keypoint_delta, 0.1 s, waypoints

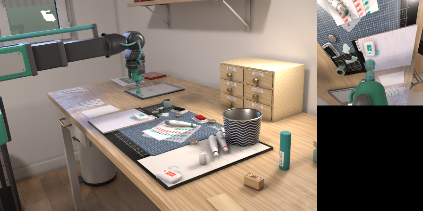R -98 305 1138, 0 100 0, -87 0 -50, 40. Camera 415, -2 30 95, 100 8 0

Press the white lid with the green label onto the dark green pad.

R500556503
